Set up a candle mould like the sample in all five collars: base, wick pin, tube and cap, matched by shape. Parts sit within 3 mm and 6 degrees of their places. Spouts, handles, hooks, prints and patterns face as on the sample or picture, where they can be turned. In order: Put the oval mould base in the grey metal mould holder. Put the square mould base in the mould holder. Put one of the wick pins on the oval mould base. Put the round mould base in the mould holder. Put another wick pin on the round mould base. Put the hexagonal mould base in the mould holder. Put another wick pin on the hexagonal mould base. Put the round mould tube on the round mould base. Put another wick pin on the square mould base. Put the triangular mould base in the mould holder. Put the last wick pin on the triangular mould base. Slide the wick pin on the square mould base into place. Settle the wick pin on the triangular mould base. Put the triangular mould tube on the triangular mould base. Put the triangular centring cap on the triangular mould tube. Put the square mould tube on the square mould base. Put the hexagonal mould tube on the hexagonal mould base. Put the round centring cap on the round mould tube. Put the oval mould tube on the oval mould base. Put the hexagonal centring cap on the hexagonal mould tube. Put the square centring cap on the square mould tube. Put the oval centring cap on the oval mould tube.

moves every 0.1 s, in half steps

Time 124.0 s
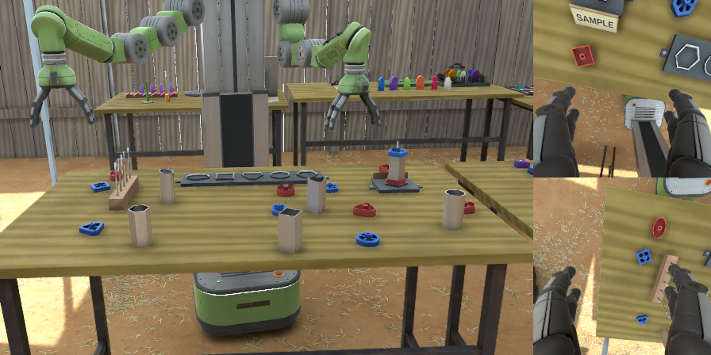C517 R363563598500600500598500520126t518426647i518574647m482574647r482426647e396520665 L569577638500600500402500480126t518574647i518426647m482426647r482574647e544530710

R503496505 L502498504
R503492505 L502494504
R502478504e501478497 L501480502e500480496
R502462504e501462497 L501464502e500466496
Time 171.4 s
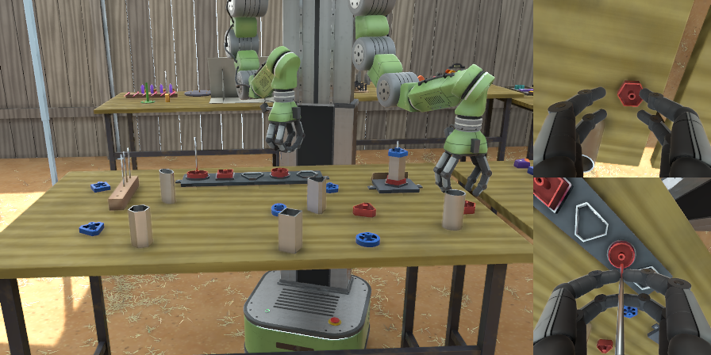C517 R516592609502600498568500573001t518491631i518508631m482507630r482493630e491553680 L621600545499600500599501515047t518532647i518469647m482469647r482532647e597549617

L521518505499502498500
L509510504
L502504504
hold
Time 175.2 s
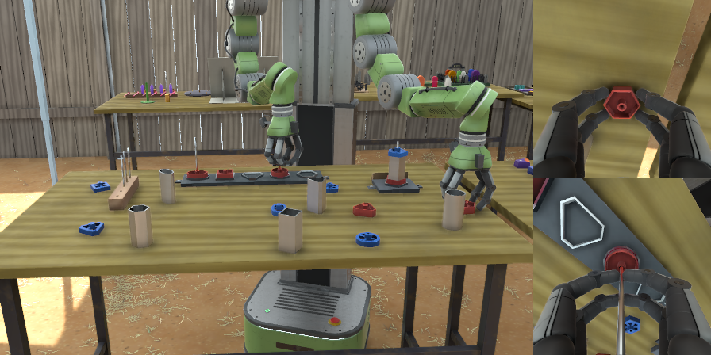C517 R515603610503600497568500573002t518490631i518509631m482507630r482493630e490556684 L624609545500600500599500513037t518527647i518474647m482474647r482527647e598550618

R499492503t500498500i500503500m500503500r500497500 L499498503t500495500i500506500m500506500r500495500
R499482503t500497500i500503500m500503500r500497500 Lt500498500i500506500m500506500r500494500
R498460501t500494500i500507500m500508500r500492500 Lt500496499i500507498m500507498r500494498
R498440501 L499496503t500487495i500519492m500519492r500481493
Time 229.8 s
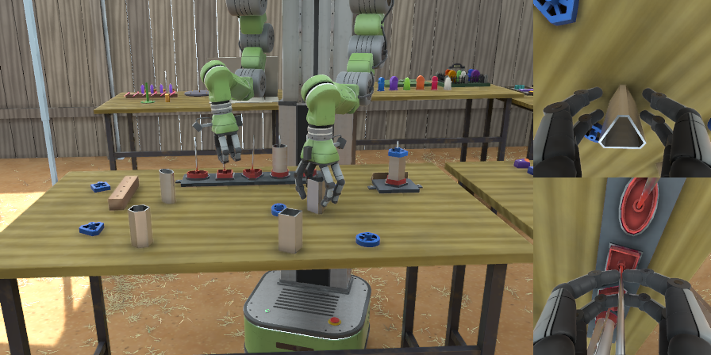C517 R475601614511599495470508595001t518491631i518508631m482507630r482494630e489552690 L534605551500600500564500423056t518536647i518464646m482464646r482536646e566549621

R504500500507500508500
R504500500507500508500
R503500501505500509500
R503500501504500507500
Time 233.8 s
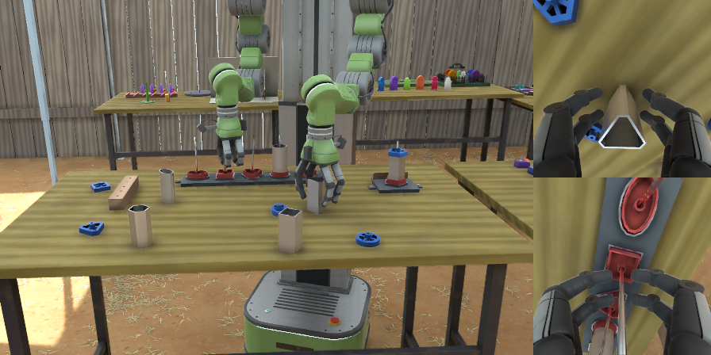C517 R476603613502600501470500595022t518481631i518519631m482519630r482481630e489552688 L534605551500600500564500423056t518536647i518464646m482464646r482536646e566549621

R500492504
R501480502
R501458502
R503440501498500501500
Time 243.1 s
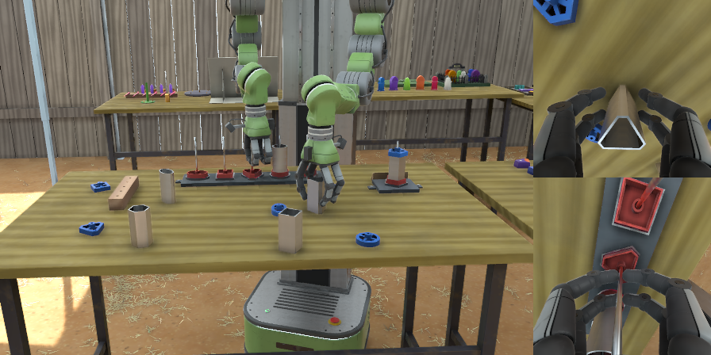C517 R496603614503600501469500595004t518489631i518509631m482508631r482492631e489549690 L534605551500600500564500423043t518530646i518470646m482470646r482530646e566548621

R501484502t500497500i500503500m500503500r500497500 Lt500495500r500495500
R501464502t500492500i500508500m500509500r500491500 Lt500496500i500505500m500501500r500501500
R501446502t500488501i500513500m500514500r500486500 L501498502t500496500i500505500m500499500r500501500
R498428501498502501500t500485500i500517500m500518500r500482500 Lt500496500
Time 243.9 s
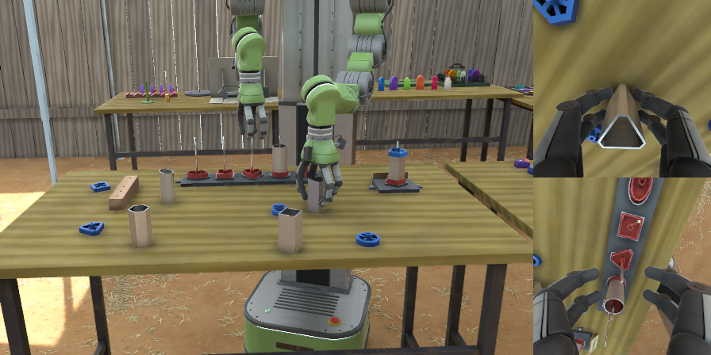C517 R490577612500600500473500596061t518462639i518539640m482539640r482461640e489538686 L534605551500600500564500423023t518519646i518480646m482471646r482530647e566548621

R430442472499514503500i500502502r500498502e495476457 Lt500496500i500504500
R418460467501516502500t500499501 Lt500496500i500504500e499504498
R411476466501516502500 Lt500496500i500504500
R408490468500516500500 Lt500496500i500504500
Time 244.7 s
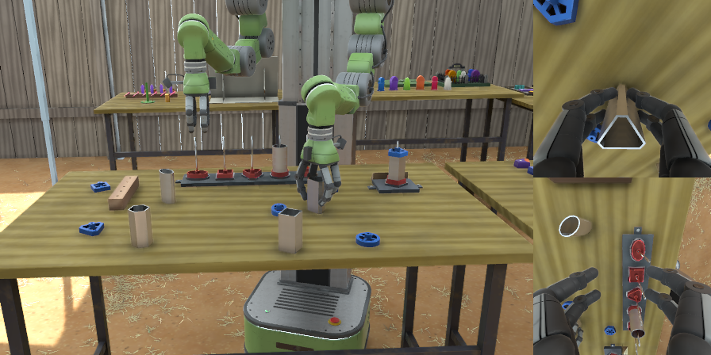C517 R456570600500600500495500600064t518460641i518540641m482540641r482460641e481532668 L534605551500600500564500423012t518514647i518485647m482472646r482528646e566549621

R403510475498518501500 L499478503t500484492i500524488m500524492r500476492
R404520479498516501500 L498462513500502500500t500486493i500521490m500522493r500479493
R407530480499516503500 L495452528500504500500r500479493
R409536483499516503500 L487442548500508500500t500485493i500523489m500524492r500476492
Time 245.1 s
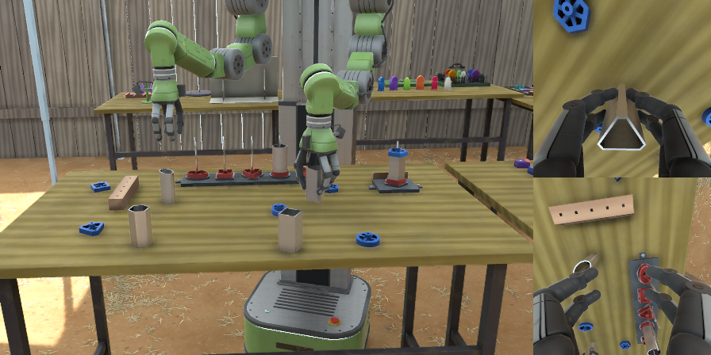C517 R433575594500600501509499600064t518460641i518540641m482540641r482460641e472533659 L533597554499600500562500422009t519512645i518487646m482474646r482526646e566548623

R410540485498516501500 L481438565500510500500t500483491i500526486m500527490r500473490
R411542487496516502500 L477438579502512499500t500481490i500529484m500530488r500470488
R411542487497516504500 L476442586502512499500
R410544489499516503500 L475446589502512499500t499481490
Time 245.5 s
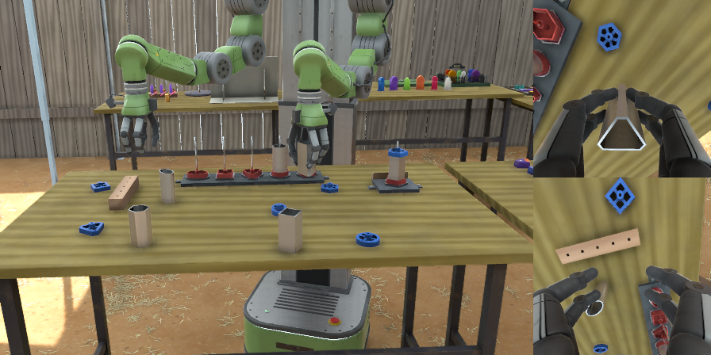C517 R414583591500600501520499598064t518460641i518540641m482540641r482460641e462535652 L528585570500600499555499417008t519512645i518487645m482474646r482526646e567545632

R410544489499516503500 L476448590502512499500
R416548491496516502500 L473452589503514501500
R423548492496514502500e474506489 L475456589503514501500e517446548
R435548497497512504500e458496482 L478468580503512501500e516458542
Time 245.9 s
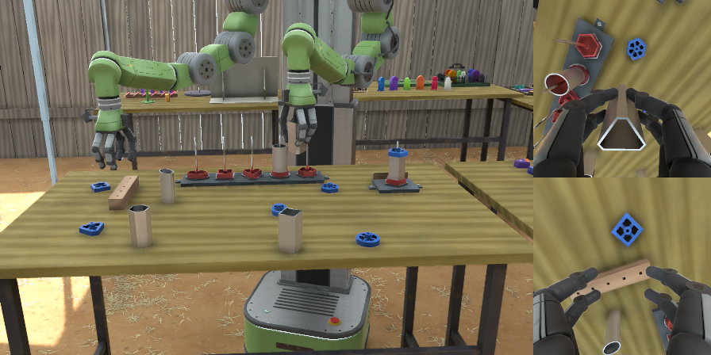C517 R397593590501600501530499595064t518460641i518540641m482540641r482460641e451535647 L523575587499600499547499412008t519512645i518487645m482474646r482526646e571539643

R449542498499510503500 L483482569502510499500
R470536498 L489498551
R485526497496504502500 L492504532503504501500
R496516497 L498508517
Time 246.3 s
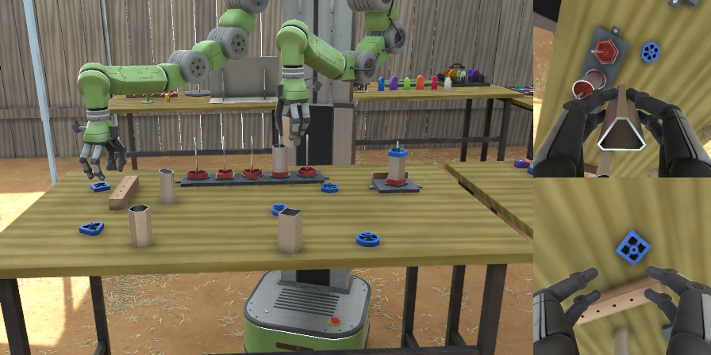C517 R390600590501600500534500594064t518460641i518540641m482540641r482460641e445533644 L520575596500600500544500410008t519512645i518487645m482474646r482526646e573536648

R502506499
R502500499
hold
hold
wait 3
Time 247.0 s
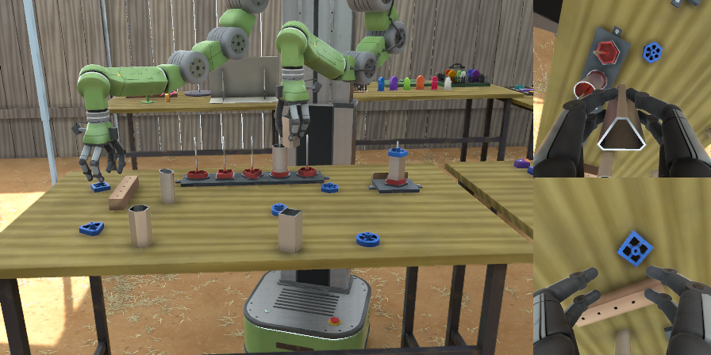C517 R390600589500600500534500594064t518460641i518540641m482540641r482460641e445533644 L520575597499600500544500410008t519512645i518487645m482474646r482526646e573536649

R505496502
L505500502
hold
hold
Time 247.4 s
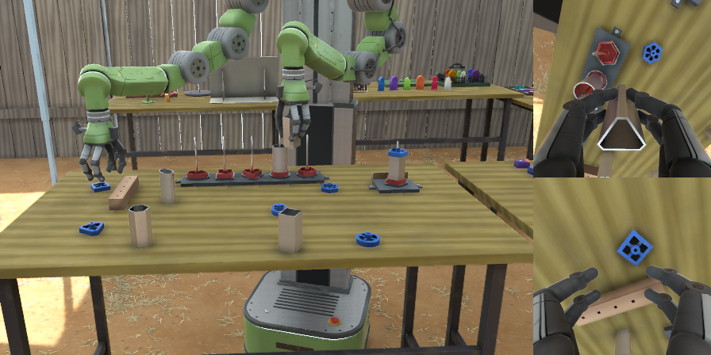C517 R390600589500600500534501594064t518460641i518540641m482540641r482460641e445534644 L521576597499600500544500410008t519512645i518487645m482474646r482526646e574537649

hold
B502497504
B510489517
L500498500 B520478535
B531468552
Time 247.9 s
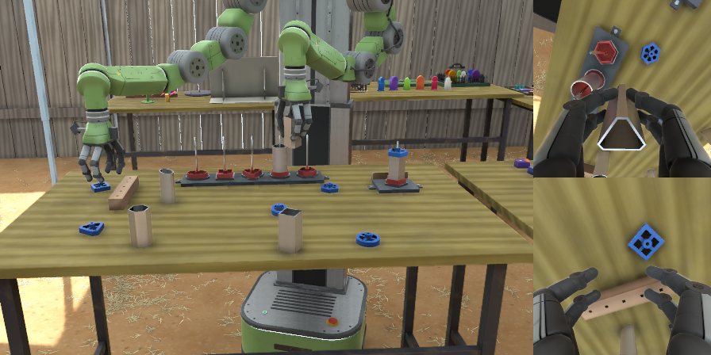C517 R392599581499600499530501595064t518460641i518540641m482540641r482460641e442533638 L521575595499600500548500412008t519512645i518487645m482474646r482526646e570536648

R493508495502500499500 B538462562
B541458568
B540459567
R504498500 B535464559
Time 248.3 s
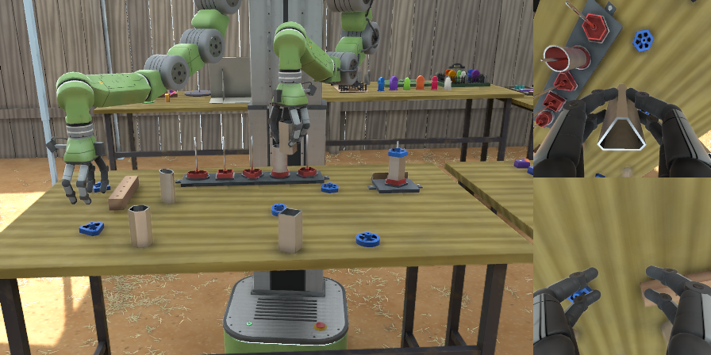C517 R393601543500600500512500599064t518460641i518540641m482540641r482460641e434533609 L517576580500600500563500422008t519512645i518487645m482474646r482526646e558536643

B528472547
B517482530
hold
hold
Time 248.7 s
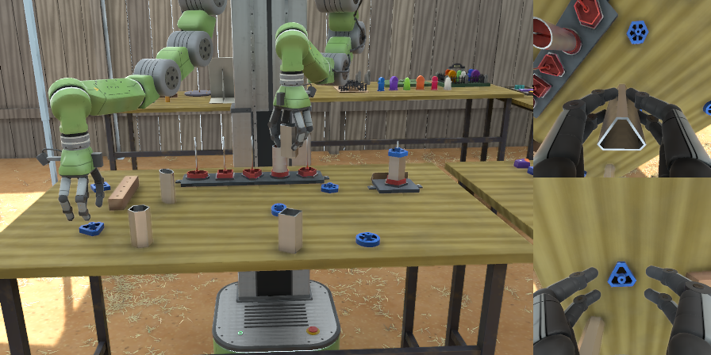C517 R398601523500600500502500600064t518460641i518540641m482540641r482460641e433534595 L519576572499600500570501429008t519512645i518487645m482474646r482526646e552536640

hold
hold
hold
hold
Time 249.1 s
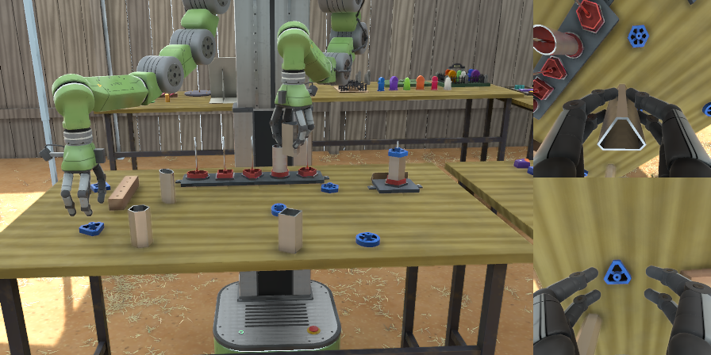C517 R398600526500600499503501600064t518460641i518540641m482540641r482460641e432533595 L519575574499600500570500429008t519512645i518487645m482474646r482526646e552536640

Lt499481491i501528485m501530488r501470488
hold
hold
hold
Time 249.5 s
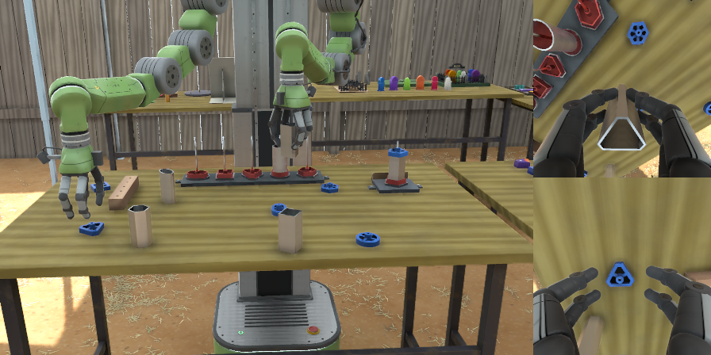C517 R398600525500600500502500600064t518460641i518540641m482540641r482460641e432534595 L518576573500600500570500429008t519512645i518487645m482474646r482526646e552536640

hold
Rt500497502i500503502m500502502r500498502
Rt500488505i500512505m500512505r500488505
Rt500479507i500522506m500522506r500476506 Li501528485m501530488r501470488
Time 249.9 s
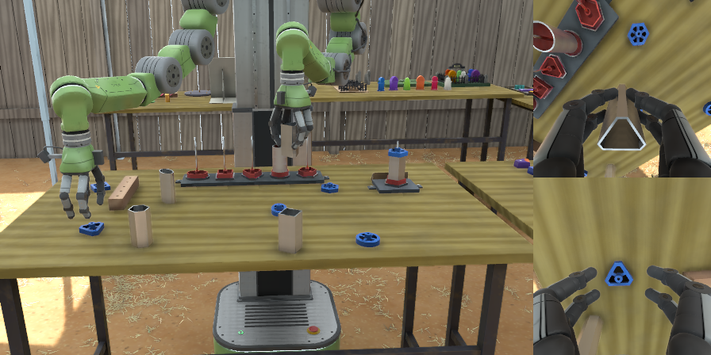C517 R398600525500600500502500600068t518458642i518542642m482542642r482458642e432534595 L519575574499600500570500429008t519512645i518487645m482474646r482526646e552536640

Rt500473504i500528503m500528503r500475504 Li501528485m501530488r501470488
Ri500521501m500522501r500478501 Li501528485m501530488r501470488
Ri500513499m500513499r500488499 Li501528485m501530488r501470488
Rt500494499 Li501528485m501530488r501470488
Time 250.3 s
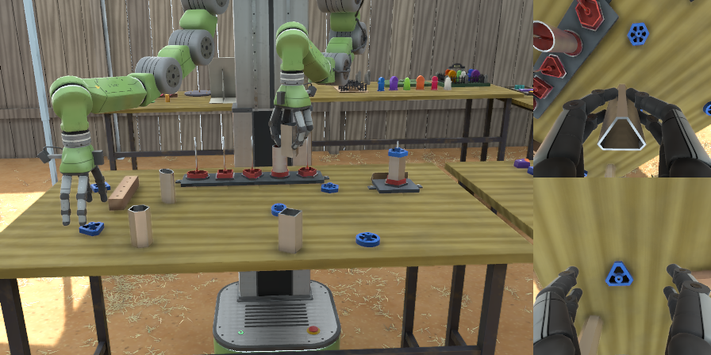C517 R398600525500600500502500600125t518430647i518571647m482572647r482429647e432534595 L519575574499600500570500429008t519512645i518487645m482474646r482526646e552536640

Rm500501500 Li501528485m501530487r501470487
Li501528485m501530487r501470487
Rt500502500i500498500m500499500r500501500 Li501528485m501530487r501470487
Rt500510500i500493500m500493500r500507500 L502494504i501528485m501530488r501470488
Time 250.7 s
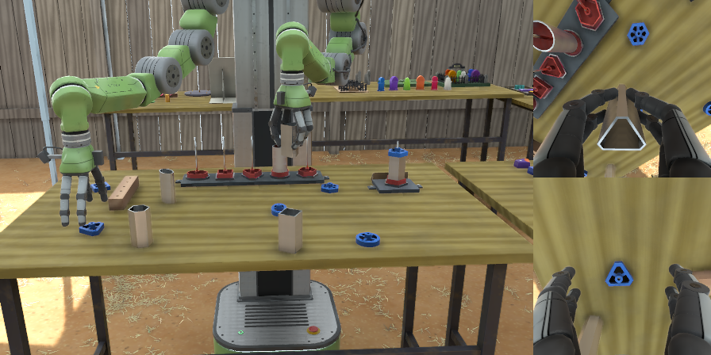C517 R398600525500600500502500600126t518426647i518574646m482574647r482427647e432534595 L519576574499600500570500429008t519512645i518487645m482474646r482526646e552536640

R503496501t500512500i500487500m500488500r500512500 L501490506i501528485m501530488r501470488
Rt500511500i500488500m500489500r500512500 L494482515500502500500i501528485m501530488r501470488
R505496502t500508500i500488500m500489500r500511500 L487476523500504500500i501528485m501530488r501470488
R505498502t500506500i500488500m500489500r500511500 L477472537500506500500i501528485m501530488r501470488
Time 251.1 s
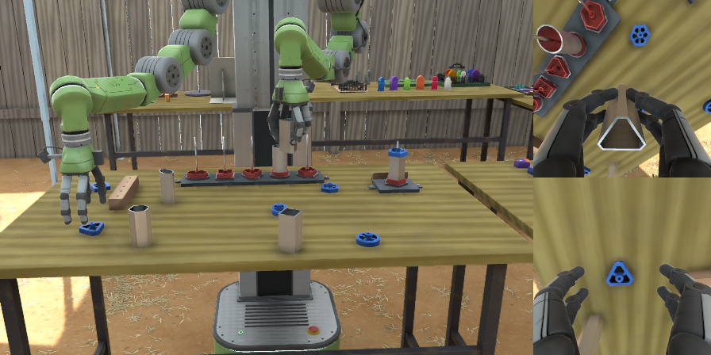C517 R398600525500600500503500600104t518440647i518560647m482561647r482440647e432533594 L517572576499600500569500428008t519512645i518487645m482474646r482526646e552534641

R505498502t500504500i500488500m500489500r500511500 L469472551500508500500i501528485m501530487r501470487e502488517
R504498500t500505500i500488500m500489500r500511500 L461476562500510500500i501528485m501530487r501470487e504494520
R506496499t500506500i500488500m500489500r500511500 L457482567500510500500i501528485m501530488r501470488e504496520
R506498499t500508500i500495500m500489500r500510500 L455492572502512499500i501528485m501530488r501470488e506496519
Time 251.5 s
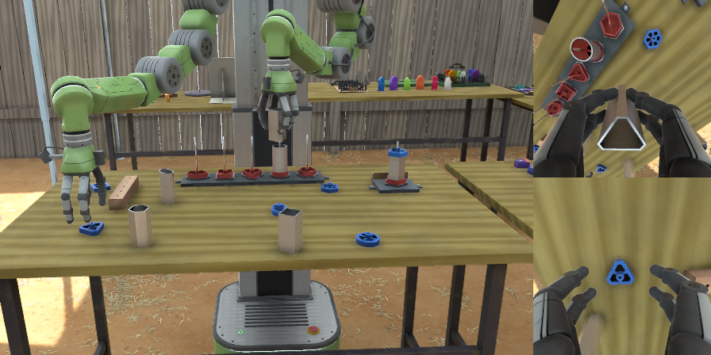C517 R399600524500600500502500600083t518447647i518545647m482548647r482453647e433533594 L509568587500600499564499424008t519512645i518487645m482474646r482526646e554532645

R507500501500498500500t500508500i500495500m500496500r500505500 L453498573502512499500i501528485m501530488r501470488e507498517
R507502501t500509500i500497500m500496500r500504500 L453502573501512502500i501528485m501530487r501470487e507500517
R506504499t500501500i500498500m500499500r500501500 L453504573501512502500i501528485m501530487r501470487e505502513
R504506500t500504500i500488499m500487499r500513499 L457508568503510501500i501528485m501530487r501470487e501506506
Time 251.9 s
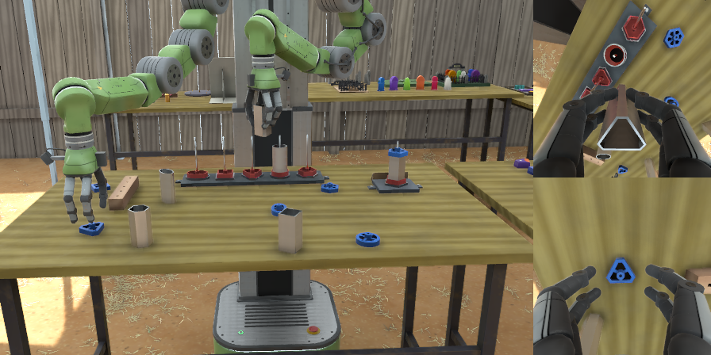C517 R400601524500600500502500600069t518456647i518541647m482542647r482459647e433534594 L500568602500600499558499418008t519512645i518487645m482474646r482526646e555533649

R504504500t500501500i500499500m500498500r500501500 L462508559503510501500i501528485m501530488r501470488
R503502501t500504500 L471514547501508502500i501528485m501530488r501470488
R503502501t500503499m500505500 L480522534i501528486m502530488r502470488
R503504501 L488536520500502500500i501528485m502530487r502470487
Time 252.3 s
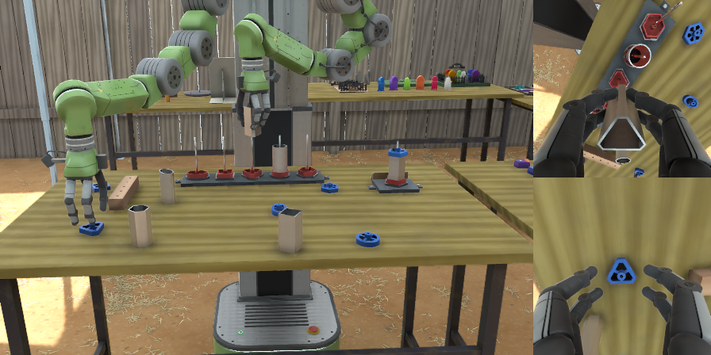C517 R400602524500600500502500600064t518458647i518539647m482539647r482461647e433534594 L493571612500600500553500415008t519512645i518487645m482474646r482526646e555535650

L497548511i501528485m502530487r502470487
L501552506i501528485m502530488r502470488e507524505
R502500504 L501550502t499482491i502527486m502529488r502471488
R502502504 L501540502t499483491i502526487m502528489r502472489
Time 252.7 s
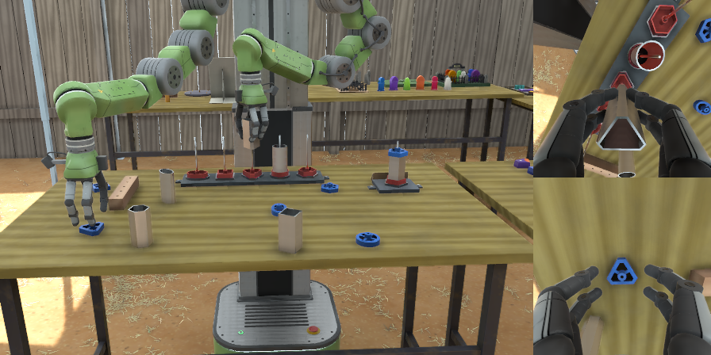C517 R400603523500600500502500600064t518460646i518540647m482540647r482460647e433534593 L492581613501600500553500415008t519512645i518487645m482474646r482526646e556540650

L503526501t499481490i502528485m502530488r502470488
L504514503t499482491i502527486m502529488r502471488
L502506504t499488494i502519491m502521493r502479493
Li502519491m502521493r502479493
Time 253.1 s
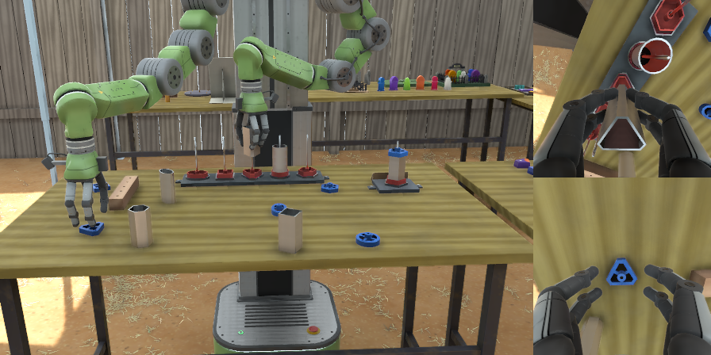C517 R400603524500600500502500600064t518460646i518540647m482540647r482460647e433534593 L492586613500600500553500415008t518512645i518487646m482474646r482526646e557543651

Li502519491m502521493r502479493
Lt499487494i502519491m502521493r502479493
Li502519492m502521493r502479493
Li502519492m502521493r502479493
Li502519491m502521493r502479492
Li502519491m502521493r502479493
Li502519491m502521493r502479493
Li502519491m502521493r502479493
Li502519491m502521493r502479493
Li502519491m502521493r502479493
L503500501i502519491m502521493r502479493
R501502502 L503510501i502519491m502521493r502479493
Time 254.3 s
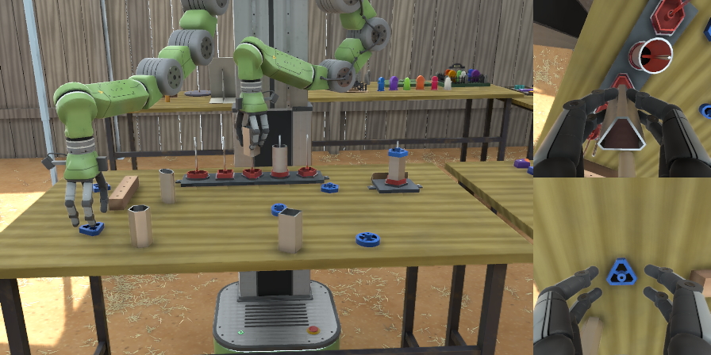C517 R400603524500600500502500600064t518460646i518540647m482540647r482460647e433534593 L492586613500600500553500415009t518512645i518487646m482474646r482526646e557543651

R503506501 L501524502499502503500i502519491m502521493r502479493
R503510501 L501538502i502519491m502521493r502479493
R503512501 L503544501i502520491m502522493r502478493
R503514501 L504542503t499484493i502523489m502525491r502474491
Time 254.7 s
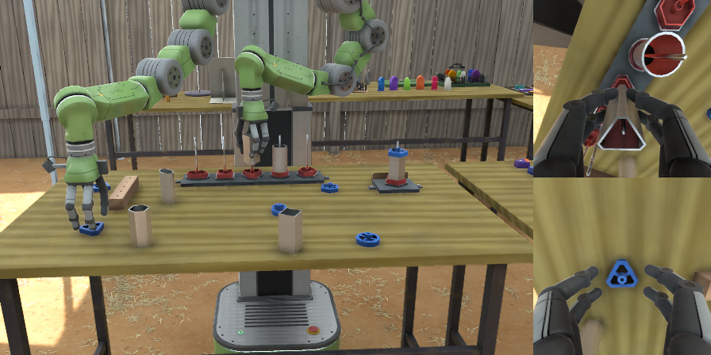C517 R400606523500600500502500600064t518460646i518540647m482540647r482460647e433534593 L492593613499600500552500415009t518512645i518487646m482474646r482526646e558547651

R501512502 L502532504t499482491i502526487m502528489r502471489
R502512504 L502522504t499481491i502527486m502530488r502470488
R502512504 L501516502t499487494i502519491m502521493r502479493
R501510502 L501516502i502519492m502521493r502479493
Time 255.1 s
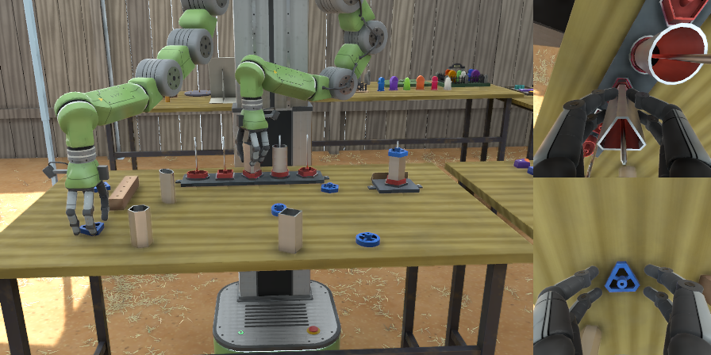C517 R400609523500600500502500600064t518460646i518540647m482540647r482460647e433535593 L492598613499600500552500415008t518512645i518487646m482474646r482526646e558549652

R503508501 L502520504i502519492m502521493r502479493
R501506502 L504526503i502520491m502522493r502478493
R501504502 L504534503t500484493i502523489m502525491r502475491
L503530501t500482491i502526486m502528489r502472489
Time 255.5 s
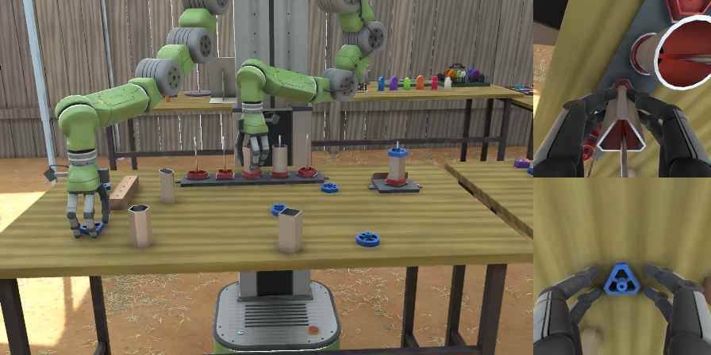C517 R401610523500600500502500600064t518460646i518540647m482540647r482460647e433535592 L492601613498600499552500415008t518512645i518487645m482474646r482526645e559550652

Lt500481490i500529484m500530488r500470488
L504520503i500528485
L504512503
L504508503
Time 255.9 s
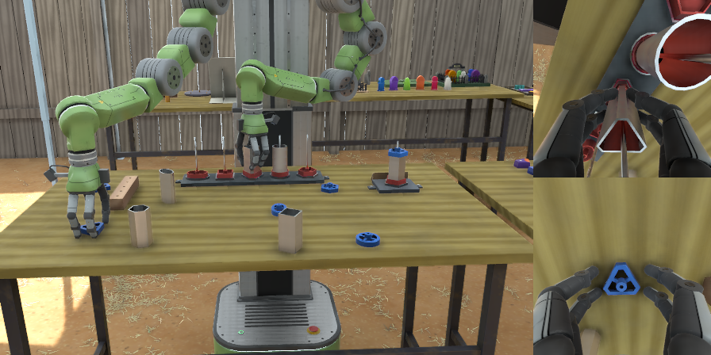C517 R401611523500600500502500600064t518460646i518540647m482541647r482460647e433535592 L492601613498600499552500415008t519512645i518488645m482474645r482525645e559550652

hold
Rm500499500r500499500
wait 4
R500500500
hold
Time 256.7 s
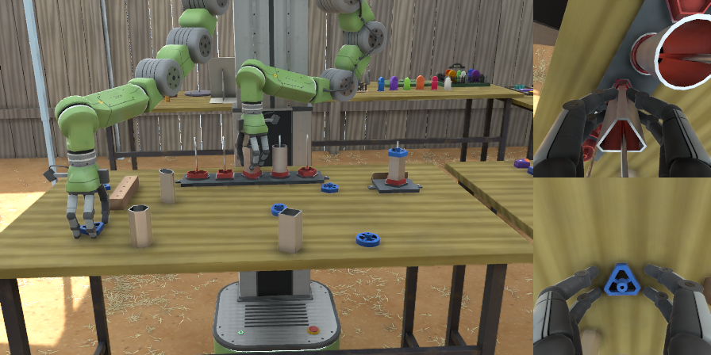C517 R400611523500600500502500600064t518460646i518540647m482540647r482460647e433535592 L492601613499600499552500415008t519512645i518488645m482474645r482525645e559550652

hold
Rt500503501i500496500m500497500r500504500
Rt500514501i500491501m500489500r500511500
hold
Rt500515500i500492501
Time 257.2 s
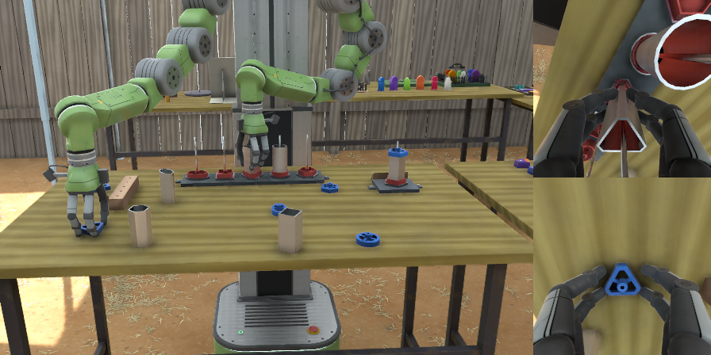C517 R400610523500600500502500600047t518472647i518535647m482532647r482469647e432535592 L492601613499600499552500415008t519512645i518488645m482474645r482525645e559550652

Rt500510499i500491500
Ri500490499m500497499r500503499
Ri500493500
Rt500502500i500499500
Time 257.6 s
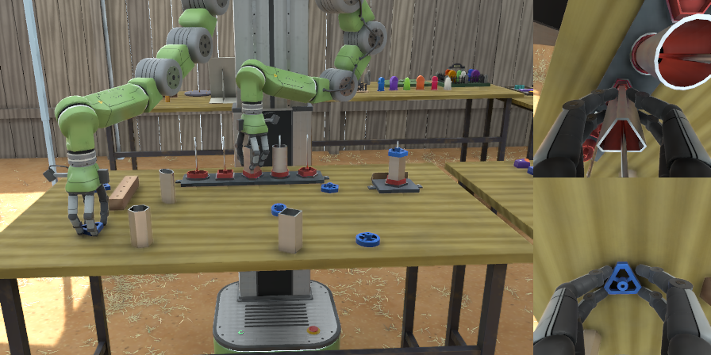C517 R400610523500600500502500600032t518479646i518527647m482531646r482470646e432534592 L492601613499600499552500415008t519512645i518488645m482474645r482525645e559550652

Rt501502500i500503501m500497500r500501500
Rt501503500r501500500
Rt501503500i500503501r501500500
hold
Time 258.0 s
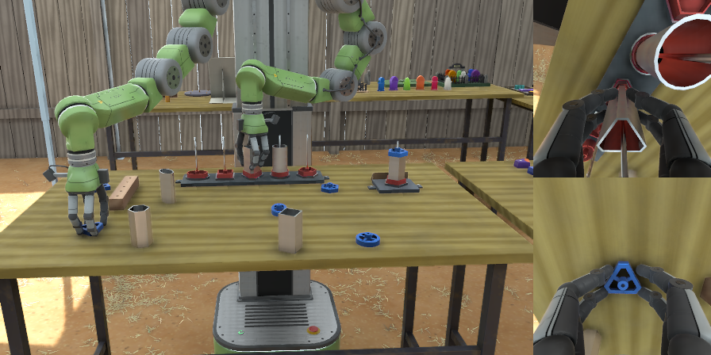C517 R400610523500600500502500600031t519481647i518528647m482531647r482470646e432534592 L492601613499600499552500415008t519512645i518488645m482474645r482525645e559550652

Lt499485494i500522490m500523493r500477493
R502496504 L504504503t500495498i500508497m500508498r500492498
R504488503 L504500503t500501500i500499500m500499500r500500501
R507474505t499499500i500500501 Lr500501500
